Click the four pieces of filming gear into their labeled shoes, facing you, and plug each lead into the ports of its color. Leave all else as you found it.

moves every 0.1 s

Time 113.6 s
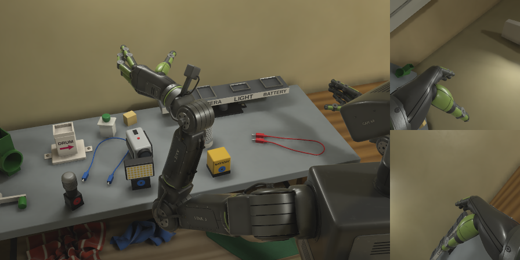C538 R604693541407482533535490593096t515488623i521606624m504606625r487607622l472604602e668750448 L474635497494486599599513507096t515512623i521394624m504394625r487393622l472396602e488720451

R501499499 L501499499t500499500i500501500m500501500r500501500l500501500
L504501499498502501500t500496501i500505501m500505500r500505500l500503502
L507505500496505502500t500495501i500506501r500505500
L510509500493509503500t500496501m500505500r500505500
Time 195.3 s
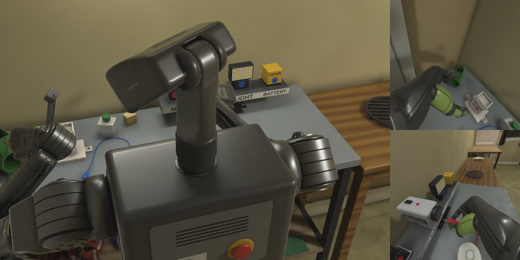C538 R518704550483578560596500527001t516535625i516558626m506545565r490542558l478541552e554699469 L402685480499564577600500501082t515502624i521405626m504405626r488404622l472404606e387694393

R502500499500500500500
R501499499
hold
hold
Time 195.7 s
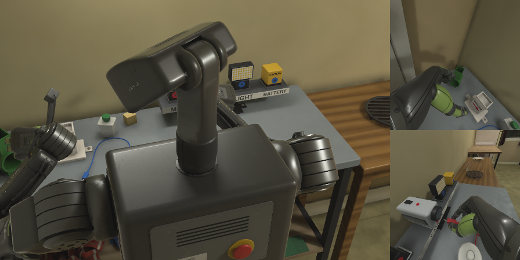C538 R518704550483578560596500527001t516535625i516558626m506545565r490542558l478541552e554699469 L402685480499564577600500501082t515502624i521405626m504405626r488404622l472404606e387694393

hold
hold
R501500502499502500500
R499501504497503500500
R498502505497504500500
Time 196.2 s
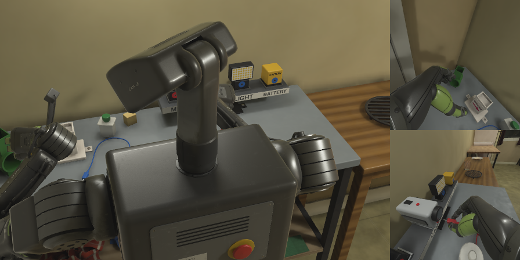C538 R518705551484579560597500525001t516535625i516558626m506545565r490542558l478541552e552698470 L402685480499564577600500501082t515502624i521405626m504405626r488404622l472404606e387694393

R499501505498504500500
hold
hold
hold
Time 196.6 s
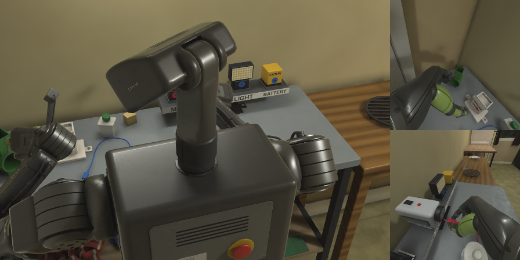C538 R517705552487580558598500522001t516535625i516558626m506545565r490542558l478541552e550697471 L402685480499564577600500501082t515502624i521405626m504405626r488404622l472404606e387694393

hold
hold
R503500500
hold
hold
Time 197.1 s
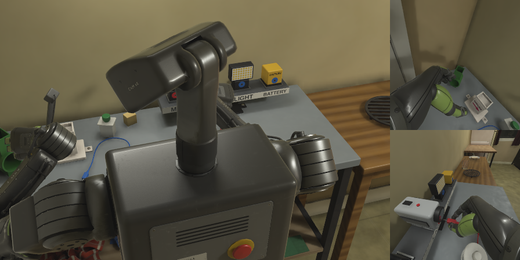C538 R518706552487580558598500522001t516535625i516558626m506545565r490542558l478541552e550697471 L402685480499564577600500501082t515502624i521405626m504405626r488404622l472404606e387694393

hold
hold
R499499503
R497499507501499501500
R497499508
